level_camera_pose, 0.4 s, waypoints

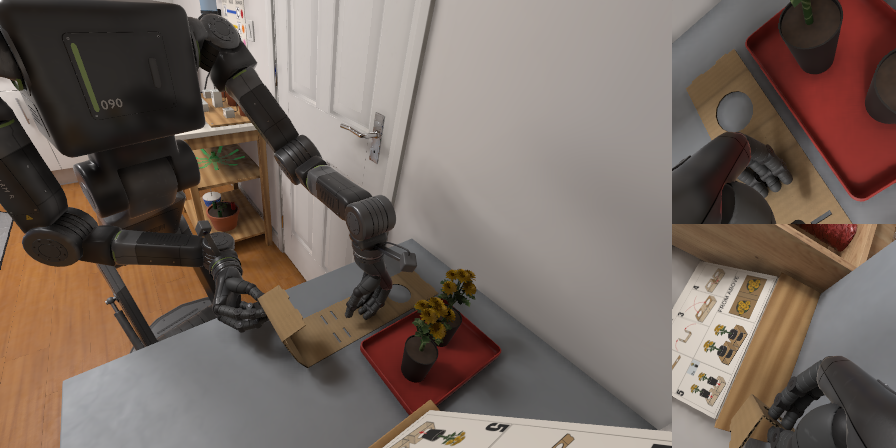R -101 463 370, 91 -14 -39, -36 20 -91, 2, tips 16 38 124, 24 56 126, 5 55 124, -10 40 57, -22 41 51. L 82 530 428, -42 84 -34, -72 -54 -45, 36, tips 15 -21 125, 21 -72 125, 4 -72 125, -12 -73 122, -28 -75 109. Base. Camera 1339, 4 58 81, 100 -6 0
R475616343591486461464520409002t500500500i500500500m500500500r500500500l500500500 L520632357458584466428446455036t500500500i500500500m500500500r500500500l500500500 B500500500

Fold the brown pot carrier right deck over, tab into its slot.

R478616345593500463463500407000t501524490i497485494m500491495r500501499l500500499 L520634357457584466429445455043m500485503
